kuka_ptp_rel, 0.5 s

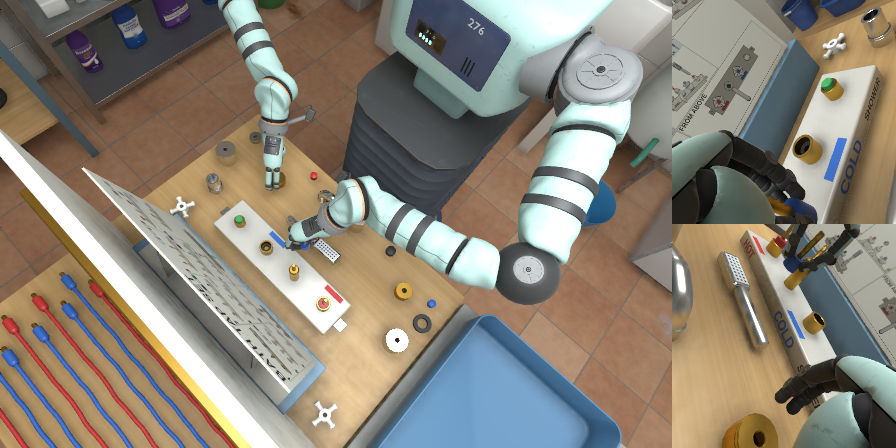R joints 46 63 -79 121 34 -50 70, 376 -154 43, 0 0 -100, 81 59 0, 57, tips 12 4 104, 20 74 105, 5 74 105. L joints 69 39 -85 106 52 -69 89, 457 33 94, -1 1 -100, -89 45 1, 12, tips 14 -27 104, 20 -50 105, 5 -54 106. Torso joints 298. Base. Camera 653 234 881, -32 -22 -92, -71 70 9

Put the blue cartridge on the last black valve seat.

R: PTP_REL {A1 0.01, A2 -0.09, A3 0.02, A4 0.12, A5 0.01, A6 -0.29, A7 0.13}
L: PTP_REL {A1 4.95, A2 -10.61, A3 -0.95, A4 -21.01, A5 7.98, A6 15.36, A7 -23.24}
L: GRIP(0.5)
L: SET_thumb({thumb_x -1.2, thumb_y 0.8, thumb_z -0.8})
L: SET_middle({middle_x 0.3, middle_y 0.7, middle_z -1.4})
